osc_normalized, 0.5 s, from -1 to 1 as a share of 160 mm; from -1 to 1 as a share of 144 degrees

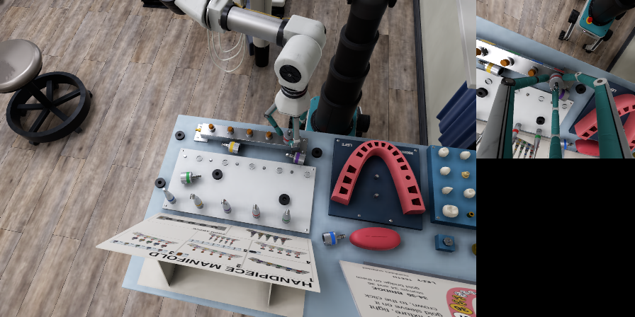R 418 -172 55, 0 0 -100, 11 99 0, 33, tips 0 -22 200, 20 12 200, -20 11 199. Base. Camera 905 -146 868, -42 -17 -89, -22 97 -8

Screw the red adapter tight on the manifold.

[0.000, -0.002, -0.013, 0.001, 0.000, 0.014, 0.87, 0.000, 0.097, -0.034, -0.118, -0.066, -0.046, 0.116, -0.062, -0.042, 0.000, 0.000, 0.000]
